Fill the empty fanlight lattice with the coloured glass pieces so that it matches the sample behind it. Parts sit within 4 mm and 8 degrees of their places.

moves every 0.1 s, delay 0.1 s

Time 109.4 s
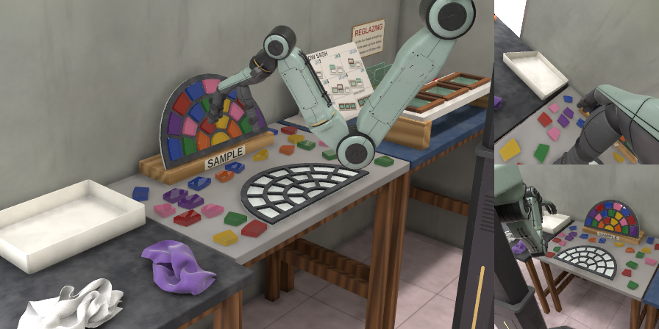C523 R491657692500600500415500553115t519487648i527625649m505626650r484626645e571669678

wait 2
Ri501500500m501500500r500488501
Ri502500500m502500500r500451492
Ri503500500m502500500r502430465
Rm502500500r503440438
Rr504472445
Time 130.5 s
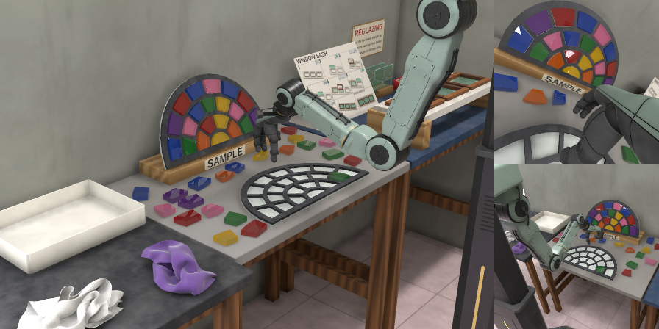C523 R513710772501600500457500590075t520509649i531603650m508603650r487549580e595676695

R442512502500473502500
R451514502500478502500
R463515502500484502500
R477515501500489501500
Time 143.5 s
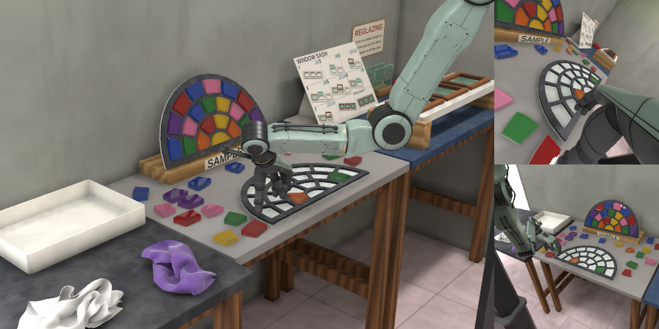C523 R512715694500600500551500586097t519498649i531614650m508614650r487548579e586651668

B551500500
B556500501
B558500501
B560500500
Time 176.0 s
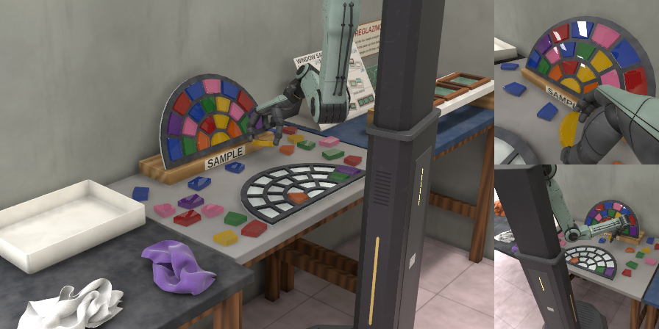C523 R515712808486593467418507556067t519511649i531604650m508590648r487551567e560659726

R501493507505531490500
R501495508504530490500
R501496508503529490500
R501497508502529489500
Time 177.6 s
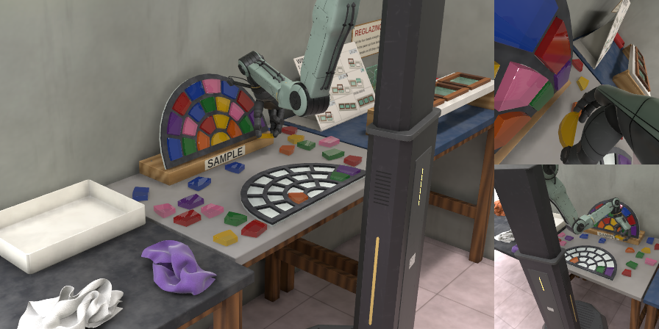C523 R518712822498595468564526572067t519511649i531604650m508590648r487551567e545655741

R500502500
hold
hold
R501495500502498501500
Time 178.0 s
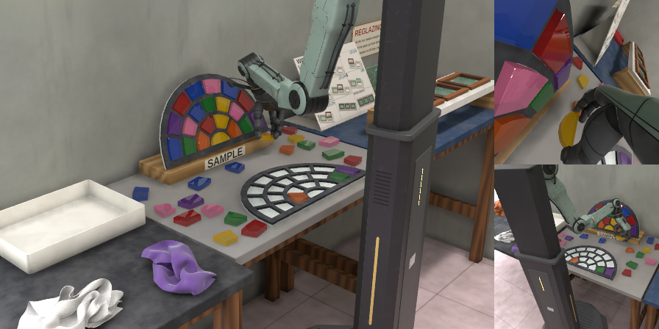C523 R518713822497595468565526571067t519511649i531604650m508590648r487551567e545654741

R502491500505495503500
R504490500510490506500
R506491500513486510500
R508494499515483513500
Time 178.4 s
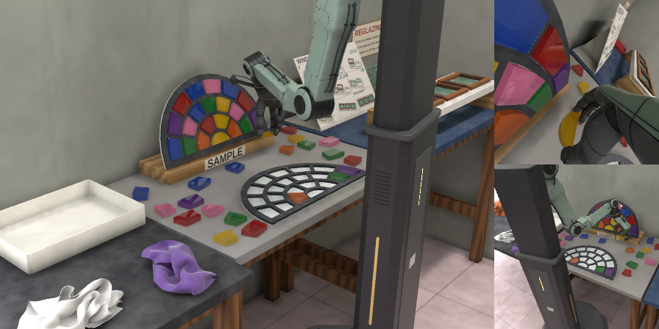C523 R519710823494597478555522581067t519511649i531604650m508590648r487551567e549657735

R509496500517481516500
R509498501516482517500
R508499502513483517500
R507501502511484517500
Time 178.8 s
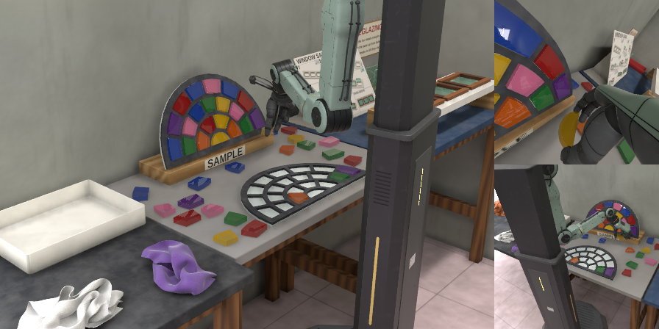C523 R522709824475597496526511596067t519511649i531604650m508590648r487551567e560660717

R507502502509487515500
R507503502507489514500
R507504503506489514500
R507505503506489514500
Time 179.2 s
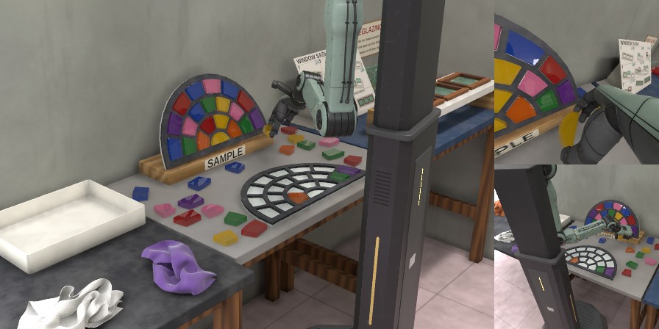C523 R524709825455589501504502600067t519511649i531604650m508590648r487551567e562660709

R506506503505489514500
R505507502503490512500
R504507502502493509500
R503507502501496505500
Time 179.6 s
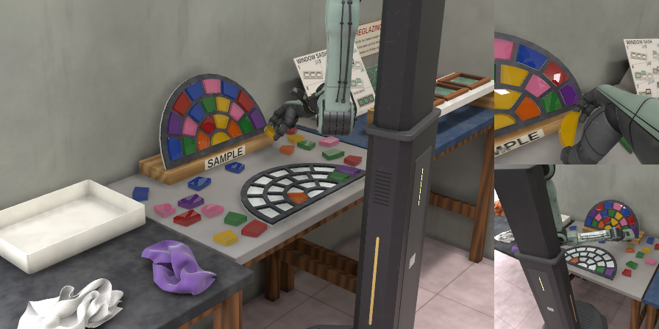C523 R526712826439579498489494599067t519511649i530604650m508590648r487551567e562660712

R501505501501498502500
R500502500
hold
hold
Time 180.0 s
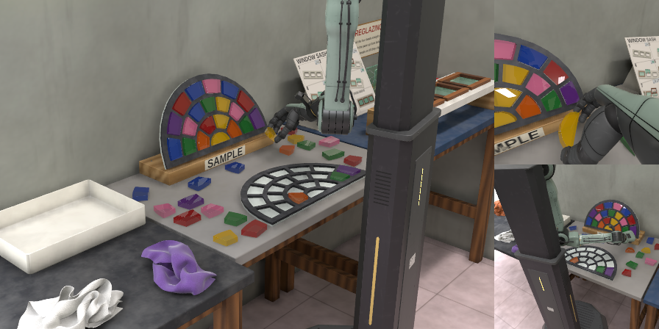C523 R526713826436577497486492599067t519511649i530604650m508590648r487551567e562660714

hold
R499495497500502498500
R499490493500504494500
R499492489500507490500
R498497486500510487500
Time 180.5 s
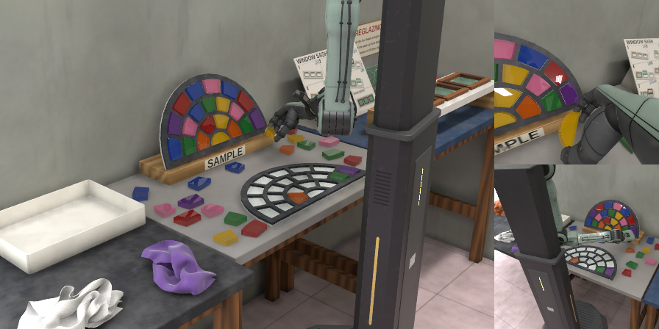C523 R526712825440580499489493599067t519511648i530604650m508590648r487551567e562660711

R498500485499510486500
R498504486499510486500
R498506488498510486500
R498507487498509487500
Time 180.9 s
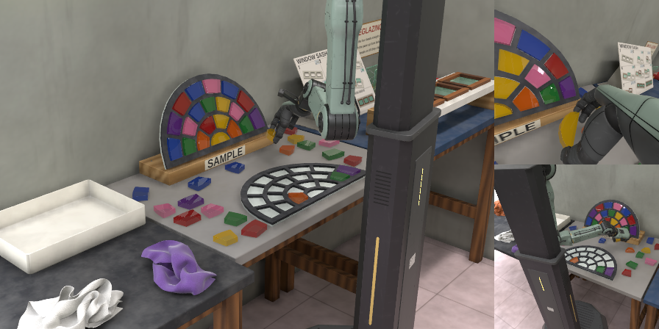C523 R526712819458591505503496600067t519511648i530604650m508590648r487551567e563660700

R498508487498509487500
R498513486497510486500
R498515487496511485500
R499517490497509487500
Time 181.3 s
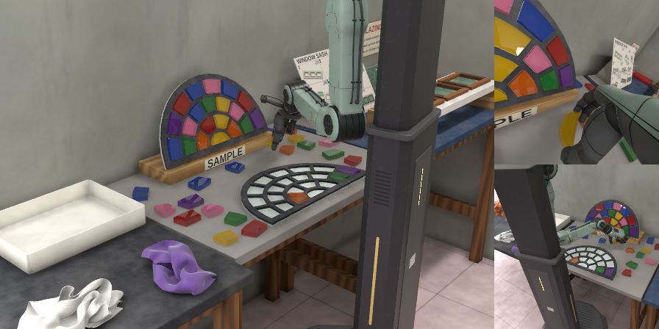C523 R526717813478597506518498598067t519511648i531604650m508590648r487551567e567659698

R499519493497507491500
R499520495498504495500
R500517498499501498500
R500512499
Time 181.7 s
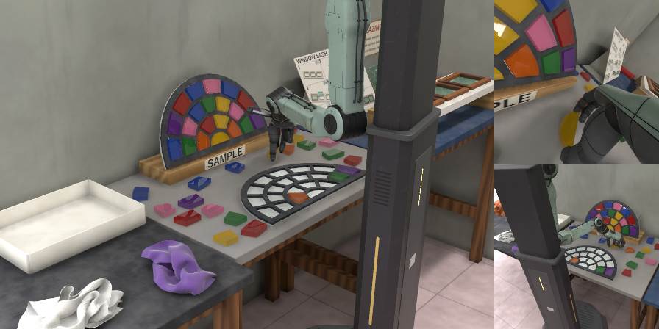C523 R526725809493600504528498596067t519511649i531604650m508590648r487551567e567660702

R500507500
R500505500
hold
hold
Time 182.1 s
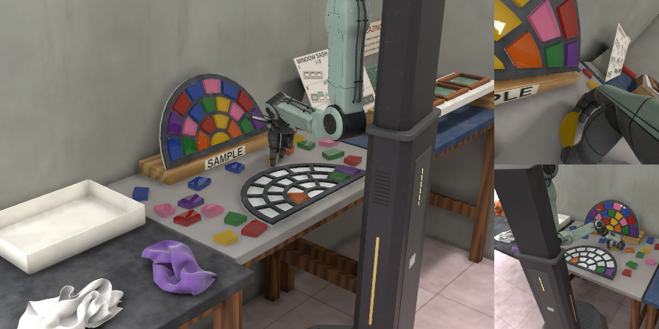C523 R526729809494600503528499596067t519511648i531604650m508590648r487551567e567660703

Rt501512500i500488500
R500501500t500505500i500494500
Rt500499500i499500500
Ri499501500m500501500
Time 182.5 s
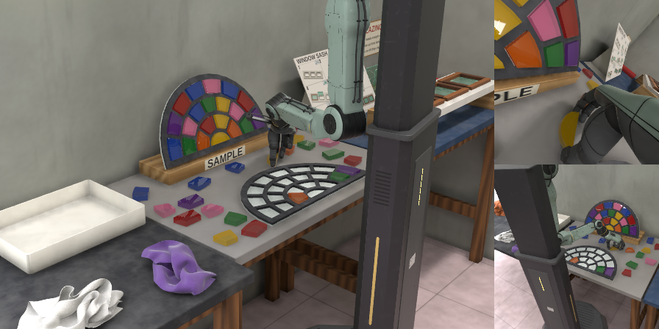C523 R526729809494600503528499596067t519511649i531604650m508590648r487551567e567660703

hold
Rt500499500i500501500m500502500
Rt500498500i500502500m500503500
Rt500494500i500506500m500507500r500499502
Rt501492500i500508500m500514501r500498506
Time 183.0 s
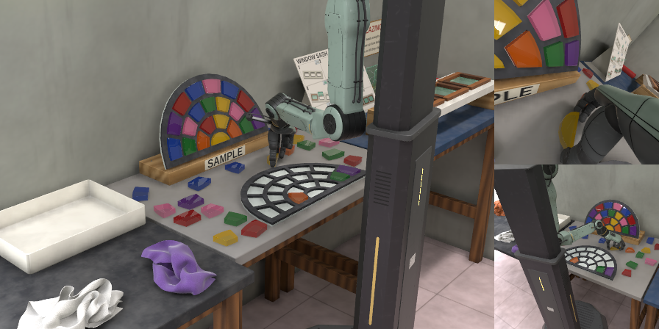C523 R526730809494600503528499596072t519508649i530606650m508592649r487551567e567660703

Rt501491500i500509500m500518501r500497508
Rt501495500i500505500m500514501r500498508
Rt500498500i500501500r500499506
Ri500498500r500500504
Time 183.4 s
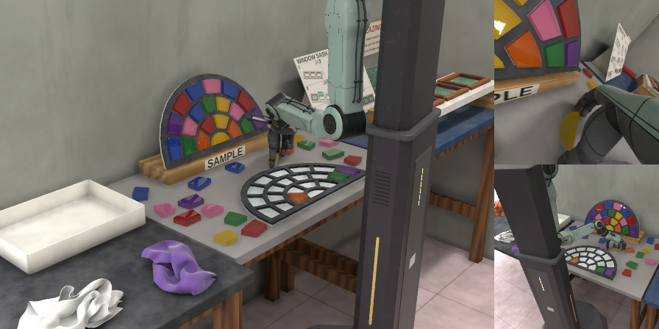C523 R526730809494600503528499596095t520499649i531616650m508610650r487548575e567660703

Ri500497500
Ri500497500
Rr500500501
hold
Rt500501500i500499500m500499500
R500494500t500505500i500495500m500496500
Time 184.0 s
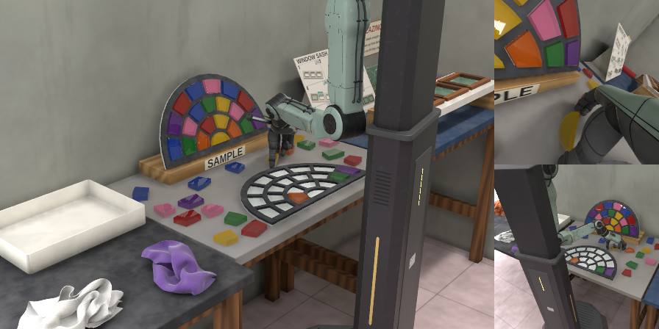C523 R526730809494600503528499596094t519499649i530613650m508612650r487548580e567660703

R500485499t500508500i500492500m500492500
R500482499t500510500i500490500m500490500
R500483500t500511500i500489500m500489500
R500485501500495500500t500505500i500494500m500495500
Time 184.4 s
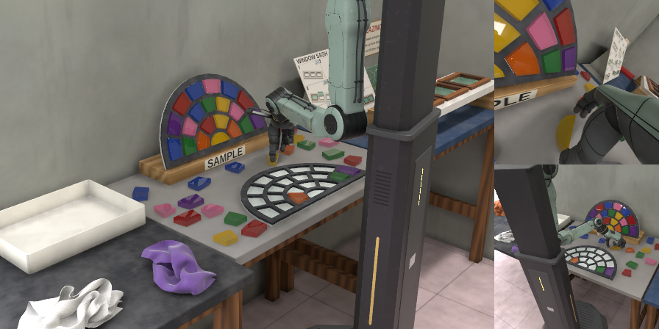C523 R526723809494600504528498596073t520510649i530601650m508601650r487548580e567660702

R499488501500488499500t500504500i500495500m500495500
R499491501500482499500t500504500
R499494501499478499500t500501500i500499500m500499500
R498496500499477499500m500499500
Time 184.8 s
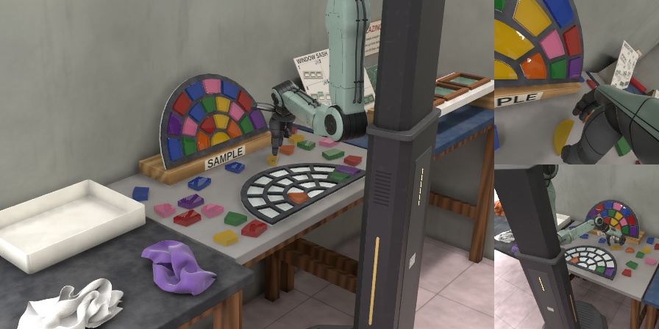C523 R526719809494600502507498600064t520514649i530597650m508597650r487548580e567659700

R498497500500477499500t500501500i500499500
R499498501500477499500t500505500i500497500m500497500r500500499
R499498501500476500500t500501500i501500500m500499500r500501500
R498498501500476500500t500501500r500500501
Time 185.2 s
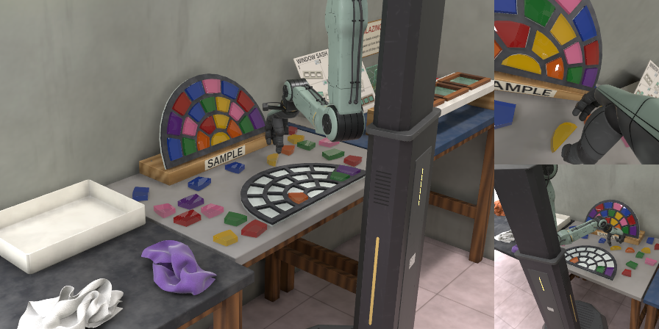C523 R525718809496600499472499596060t520517649i530595650m508595650r487548579e566659700

R498499501501476499500i500501500m500501500r500500501
R498500501501474499500
R498501500500472499500
R498500501500471499500
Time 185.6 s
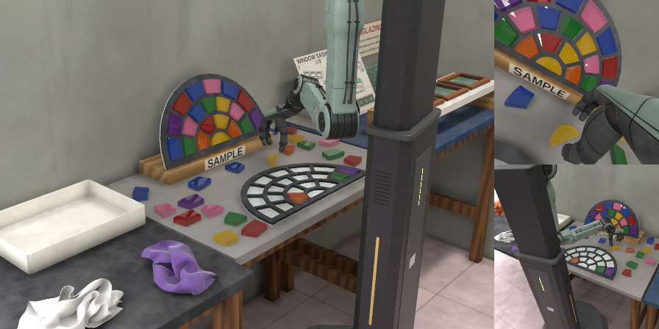C523 R524717810498600499433499574061t520516649i531596650m508596650r487548580e563660706

R498502501500469499500
R498503501500467499500
R498504501500471499500
R499505500500477499500
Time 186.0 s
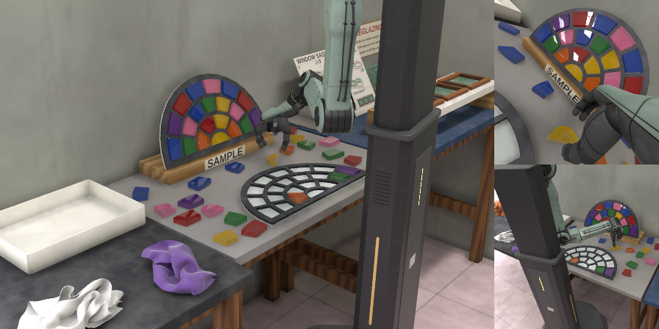C523 R523718810499600500408499540061t520516649i531596650m508596650r487548580e561660716

R499505499500484500500
R499505500500490500500
R500505500500495500500
R500503500500498500500
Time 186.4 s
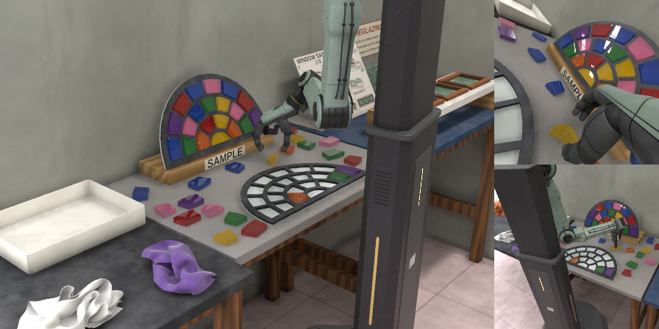C523 R522721810500600500402500518061t520516649i531596650m508596650r487548580e561659724

R500502500
hold
hold
R500494500
R500490500
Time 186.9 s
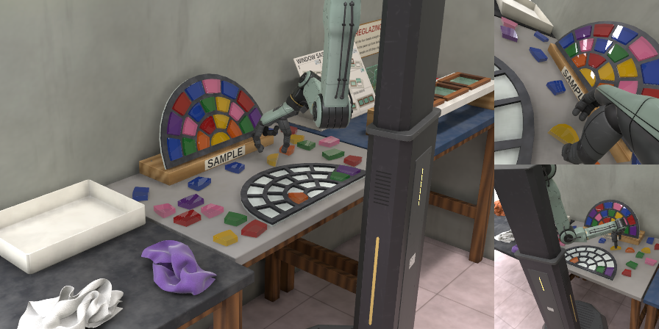C523 R522721810500600500402500518061t520516649i531596650m508596650r487548580e561659724

R500497499
R500506499
R500507500
R500504501
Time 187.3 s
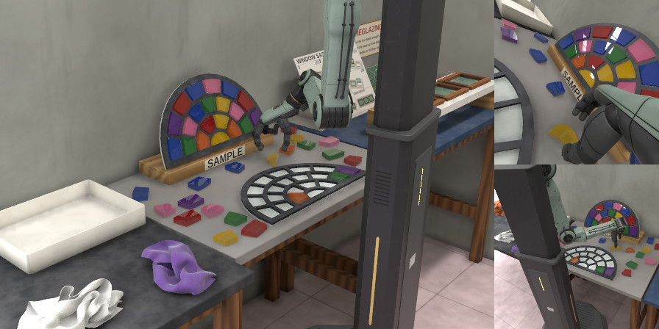C523 R522720810500600500402500518061t520516649i531596650m508596650r487548580e561659724

hold
hold
hold
R501512500500498499500t500504500i500497500m500496500
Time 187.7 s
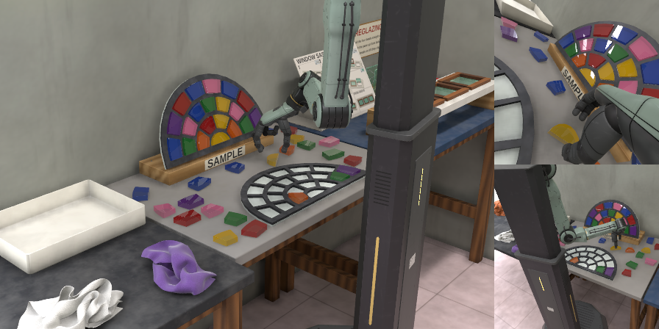C523 R522721810500600500402500518061t520516649i531596650m508596650r487548580e561659724

R501522500t500507500i500493500m500493500
R500519500500499500500t500510500i500490500m500490500
R500511500500499500500t500511500i500489500m500489500
R500505500t500510500i500489500m500489500
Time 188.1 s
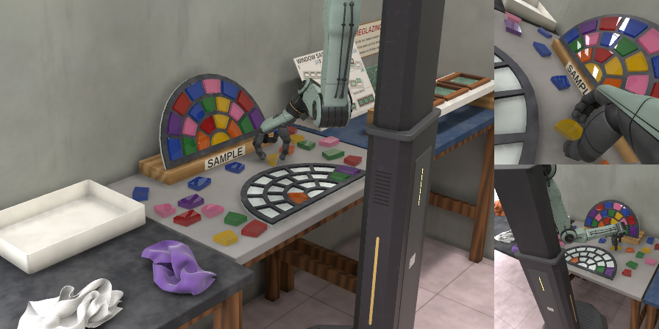C523 R523728810500600500401500516045t520524649i531588650m508588650r487548580e561659726

Rt500510500i500490500m500495500
Rt500503500i500495500m500500499
Rt500501499i500499499m500498499r500500499
Rt500506498i499497499m500495499r500500497
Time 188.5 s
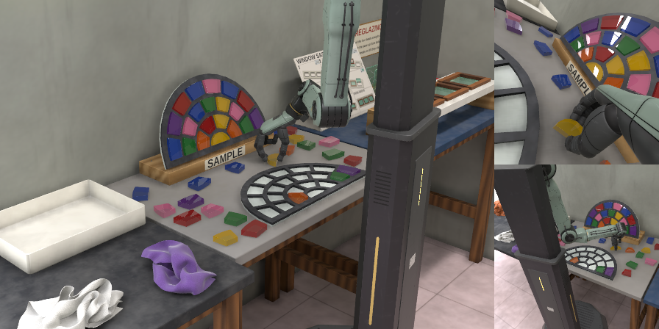C523 R523729810501600500401501515032t520530649i531580650m508582650r487548580e561659726

R500497500t501512497i499495498m500493498r500500496
R500493500t501513497i499494499m500494498
R500485500t501514497i499493499m500493498r500500496
R499479499
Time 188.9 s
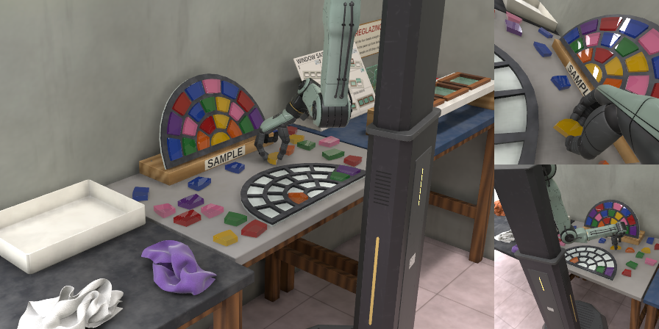C523 R523726810501600500401501515029t520531648i531580650m508580649r487549576e561659725

R495479495500503500500t501513497i499493498r500500497
R489481490500506500500r500501497
R480485481499510500500
R473488475500514501500r500501497
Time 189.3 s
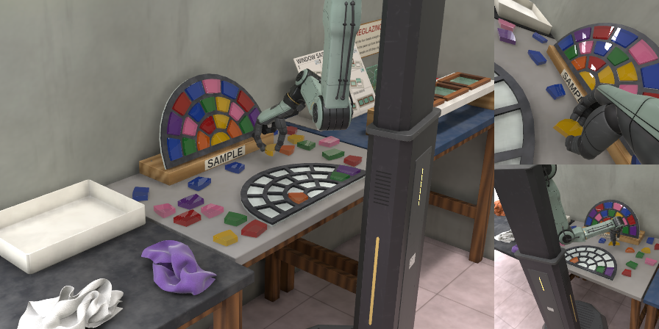C523 R518717806501600500403501525029t520531648i530579650m508579650r487549572e561660718

R473492474500514501500
R477495478500512501500r500501497
R484497486500508501500
R491498492500504501500
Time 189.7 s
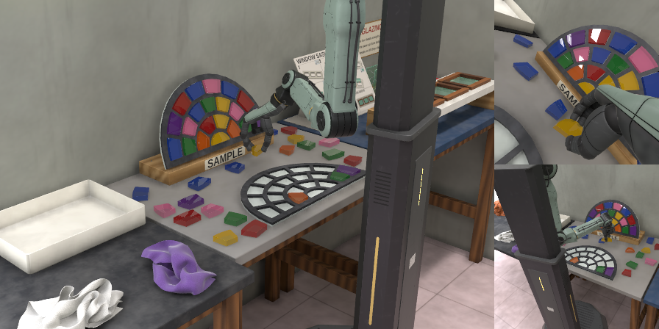C523 R508715797500600500409500541029t520531648i530579650m508579650r487550569e563660708

R496499497500502500500r500501499
hold
R500500499
hold
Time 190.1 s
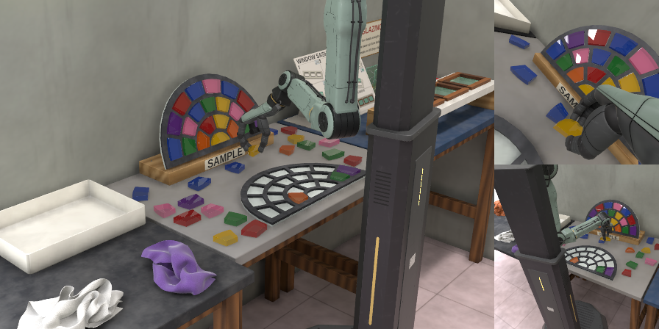C523 R506715796500600500410500543029t520531648i530579650m508579650r487551568e564660706

hold
B495500500
B486500500
B476500501
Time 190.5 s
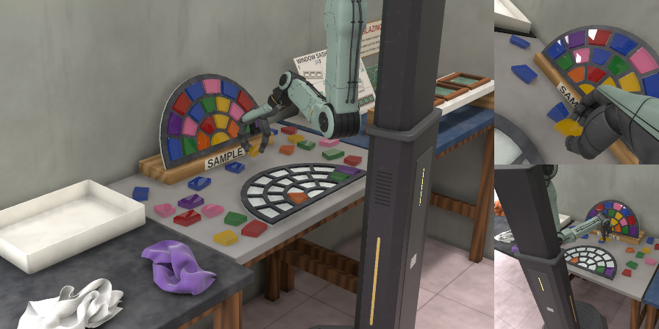C523 R507715795501600499410501543029t520531648i530579650m508579650r487551568e564660706

B467500501
B459500501
B452500501
B447500502
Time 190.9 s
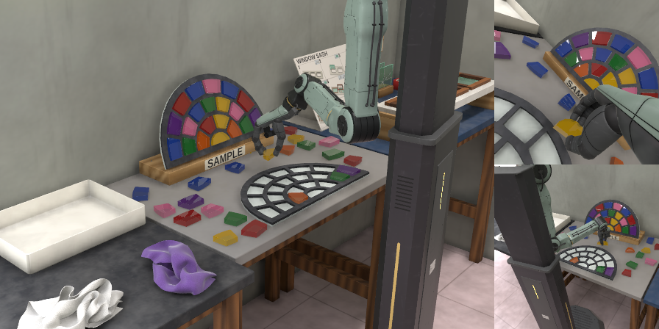C523 R523715785500600500410501543029t520531648i530579650m508579650r487551568e581660695

B444500502
B442500502
B441500501
B443500501
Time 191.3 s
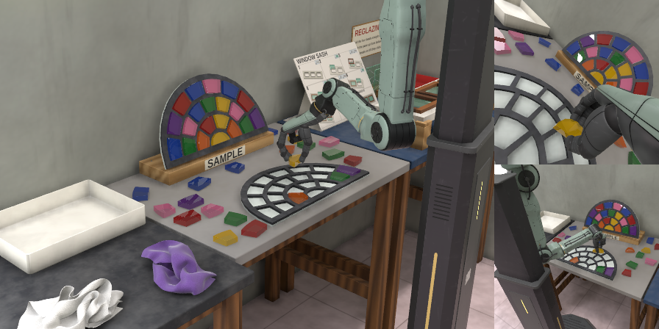C523 R545715771500600500410500543029t520531648i530579650m508579650r487551568e603660682

B446500501
B451500501
B457500501
B465500501
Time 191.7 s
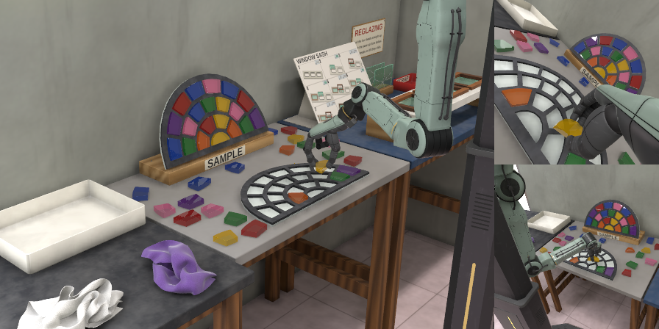C523 R562715760500600500409500542029t520531648i530579650m508579650r487551568e617660673

Ri500494499m499492497 B474500501
B483500500
hold
hold
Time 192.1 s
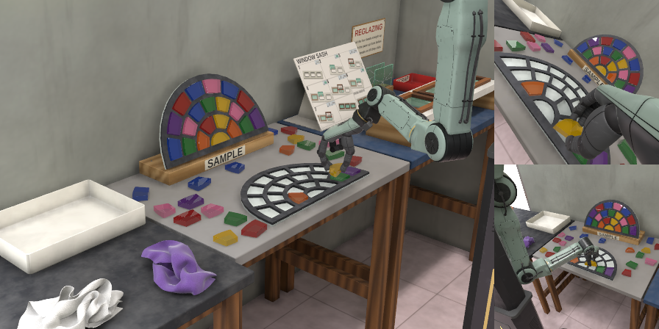C523 R570715755500600500409500542029t520531648i531579650m508579650r487551568e628660666

hold
hold
hold
hold
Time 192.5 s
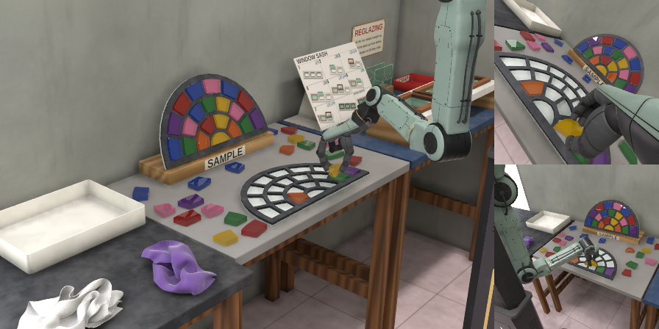C523 R570715755500600500409500542029t520531648i531579650m508579650r487551568e628660666

hold
hold
R494500496500503499500
R488501490500506499500
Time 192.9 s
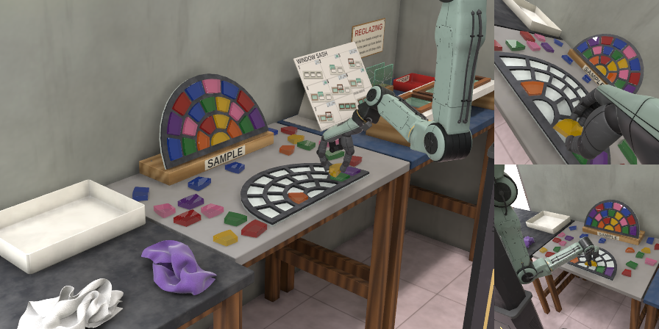C523 R569715755500600500410501543029t520531648i531579650m508579650r487551568e628660666

R481502482499510498500
R475504478499514498500
R473507478499514498500
R476510480499512498500
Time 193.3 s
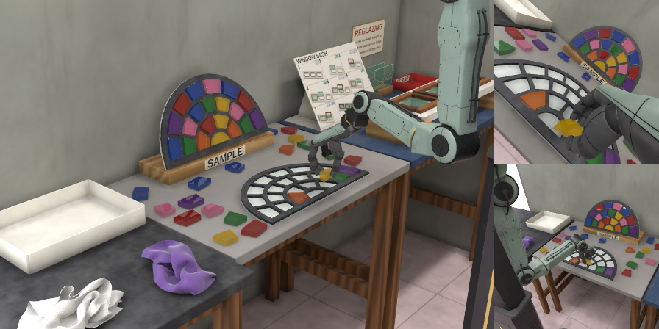C523 R560716747504600498418504558029t520531648i531579650m508579650r487551568e631660663

R484510486499509499500
R491509492499505500500
R496507496
R499504499500501501500
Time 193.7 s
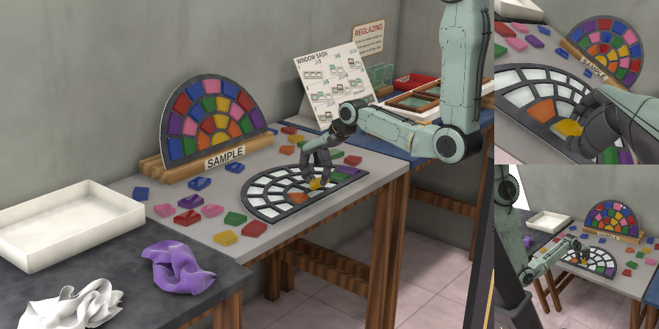C523 R554721742505600496426507567029t520531648i531579650m508579650r487551568e634660663

R500502500
R500500500
hold
hold
R499505500
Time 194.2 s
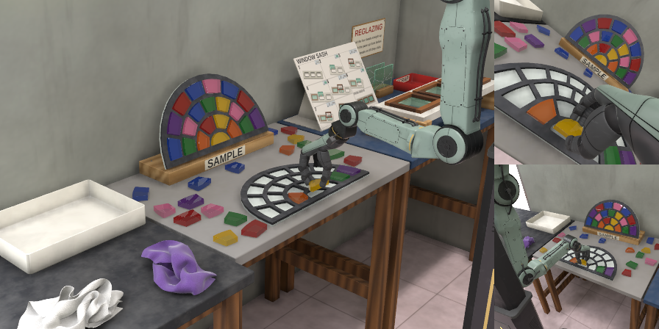C523 R554722742504600496426506567029t520531648i531579650m508579650r487551568e634659663

R499510499499499500500
R499510499
R500506501
R500503501502500502500
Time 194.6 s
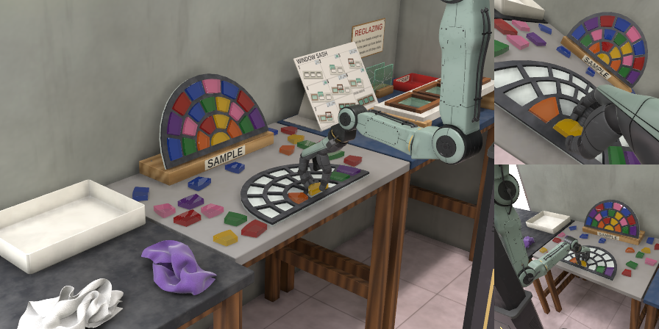C523 R553725741505600495426507566029t520531648i531579650m508579650r487551568e633660663

R499501501503500503500
R500500500502500502500
hold
hold
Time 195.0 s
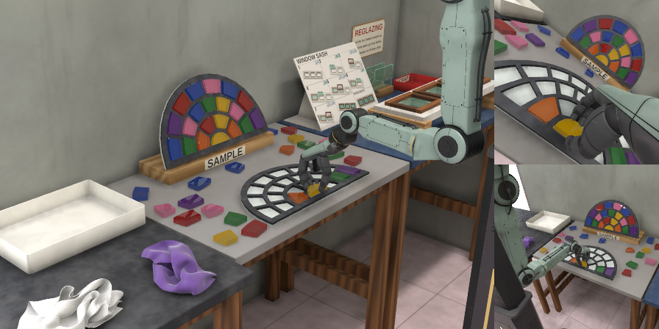C523 R553726742502600498425503566029t520531648i531579650m508579650r487551568e634659662

hold
R500501500t501506499i499497499m500496499
R500502499t500499500i500499500m500499500
Ri500501500m500501500
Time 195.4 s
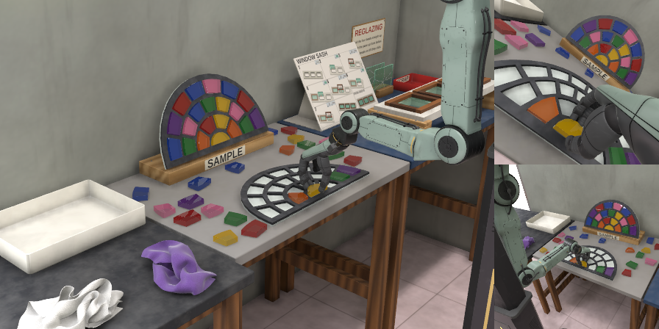C523 R553726742502600498425503567029t520531648i531579650m508579650r487551568e634659662

R500499500
R500495500t500500499i500502500m500502500
R500490500i500502500
R500486500t500495500i500506500m500506500r500499503
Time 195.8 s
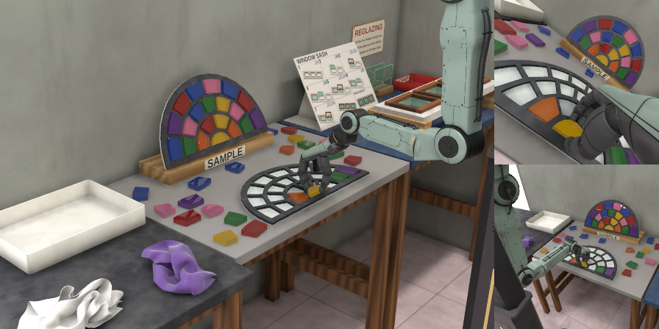C523 R553725742502600498425503567032t520530648i531581650m508581650r487551568e634659662

R499483499t500492501i500509500m500509500r500498507
R492479497500501500500t500489501i500511500m500511500r500497508
R482478493500502500500t500489500i500511500m500511500r500498508
R467480487500502500500t500492500i500508500m500509500
